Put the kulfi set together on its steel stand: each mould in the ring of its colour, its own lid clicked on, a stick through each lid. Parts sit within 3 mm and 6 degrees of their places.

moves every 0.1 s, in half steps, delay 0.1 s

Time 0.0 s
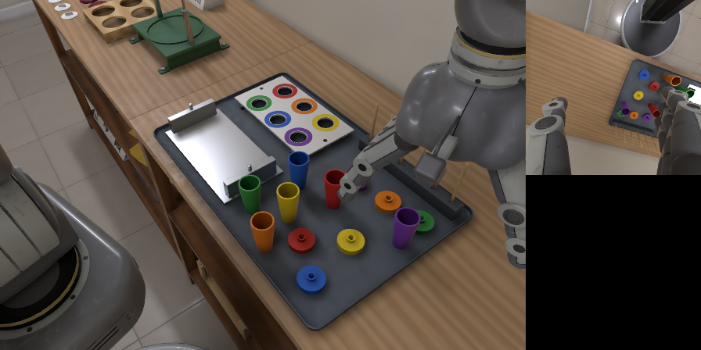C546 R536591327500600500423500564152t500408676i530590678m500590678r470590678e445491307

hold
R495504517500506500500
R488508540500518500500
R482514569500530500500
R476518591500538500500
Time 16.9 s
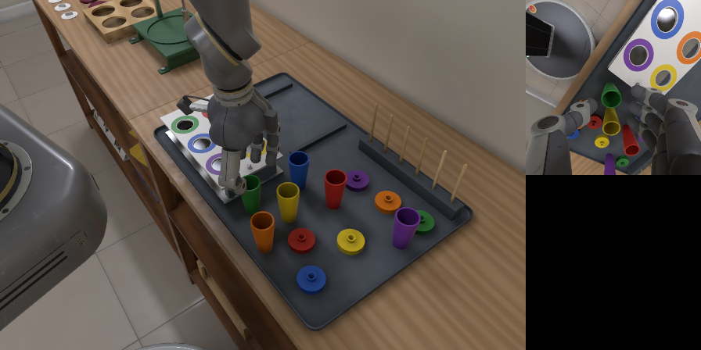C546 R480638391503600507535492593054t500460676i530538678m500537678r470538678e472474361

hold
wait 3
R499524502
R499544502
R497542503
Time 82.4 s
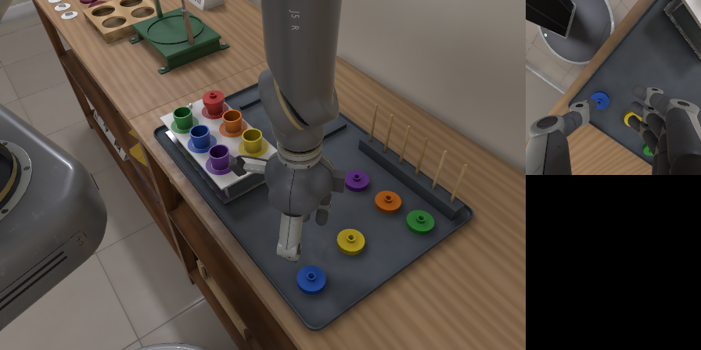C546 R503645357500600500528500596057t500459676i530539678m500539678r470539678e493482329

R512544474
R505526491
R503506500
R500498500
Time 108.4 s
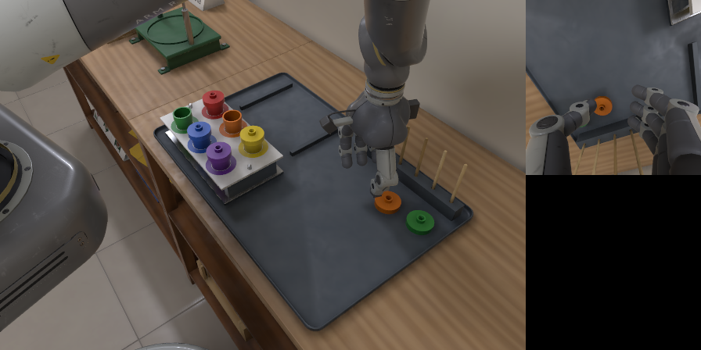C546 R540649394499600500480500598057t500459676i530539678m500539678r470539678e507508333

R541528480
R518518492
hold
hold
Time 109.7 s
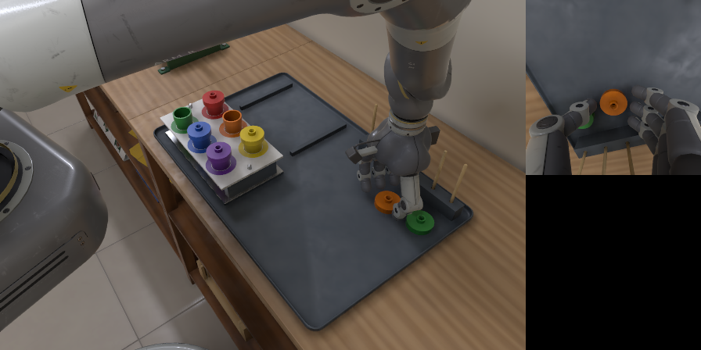C546 R547661390500600499476501597057t500459676i530539678m500539678r470539678e511520332

hold
hold
Rt500504500i500496500m500496500r500497500
Rt500505500r500496500
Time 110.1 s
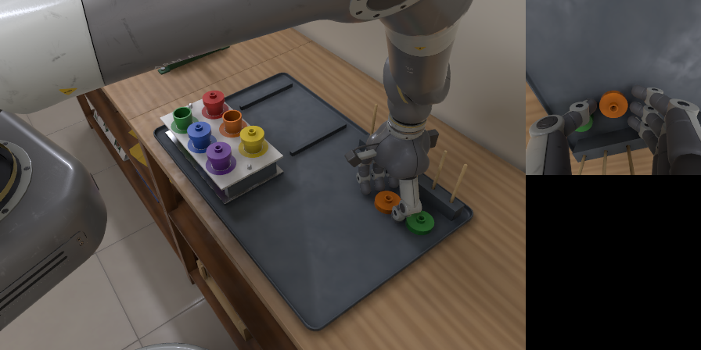C546 R547662390500600500476500597057t500459676i530539678m500539678r470539678e512521332

Ri500495500m500495500
Rt500505500i500495500m500495500r500496500
Rt500505500r500496500
Ri500496500m500496500r500496500
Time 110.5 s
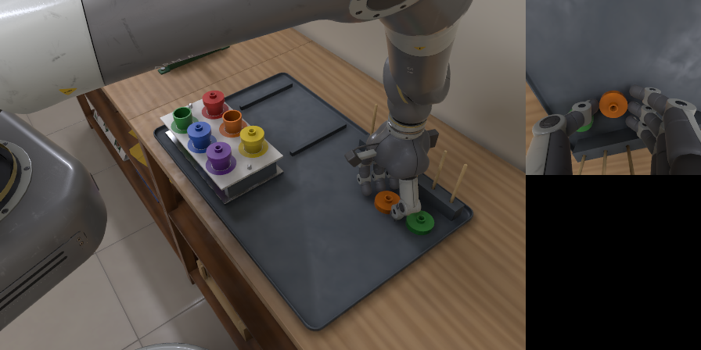C546 R547662390500600500476500597048t500464676i530535678m500535678r470534678e512521332

Rt500502500i500499500m500499500r500500501
Rt500503499m500498500
R500502500r500501500
R500496500t500504499i500499500m500497500r500499500
R495486503m500496500
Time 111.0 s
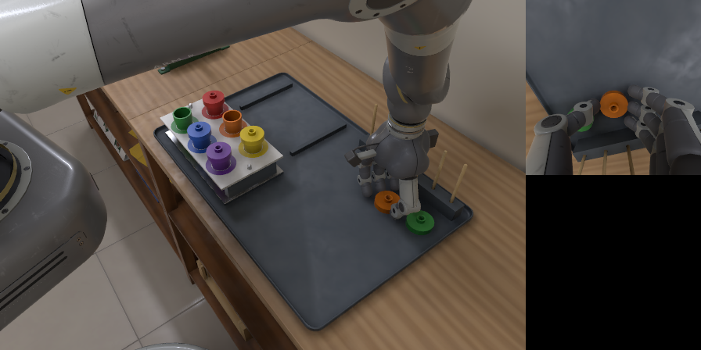C546 R547662390500600500476500597045t500466675i530533678m500534678r470532678e512521332

R471468517500502500500
R446456535500506500500i500499500
R426456544500516500500i500499500
R417462549500524500500
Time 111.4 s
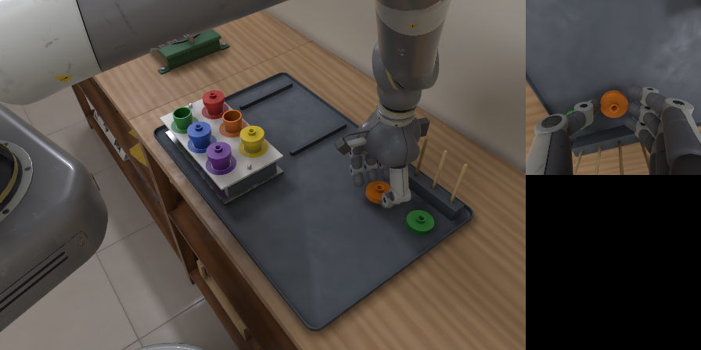C546 R541656394500600500478500597045t500467675i530532678m500534678r470531678e510515334

R414464552500528500500e474454539
R411466553502530501500m500495499
R411466553502530501500
R414468552500530500500
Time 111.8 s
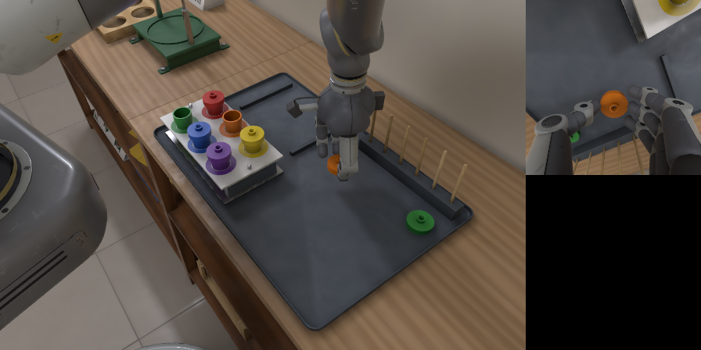C546 R522648406501600501498499600045t500467675i530531678m500534678r470531678e504504343

R413468554500530500500
R413468554502528501500e464470541
R413466551502528501500e464472538
R413466551502528501500e460472542
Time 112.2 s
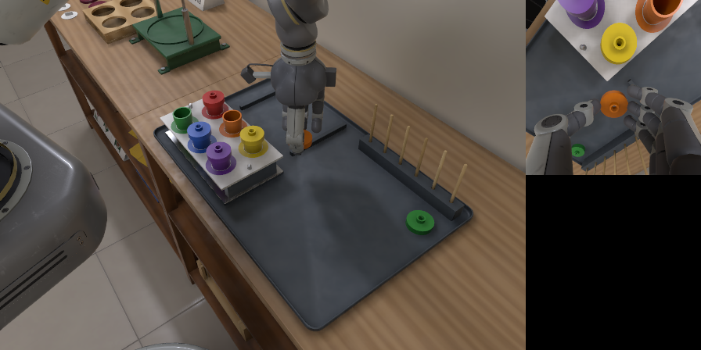C546 R503640418501600501521499598044t500467675i530531678m500534678r470531678e495495354

R411468555502528501500e458474545
R413472554502528501500e456480547
R411482553500526500500e458488548
R417494549500520500500e461498551
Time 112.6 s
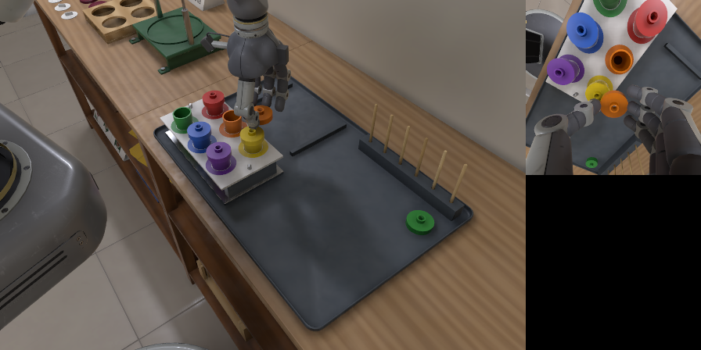C546 R483633430501600502542498591044t500467675i530531678m500534678r470531678e485489364

R440516535500510503500
R470532519
R492526506502500501500
R499510502501500498500
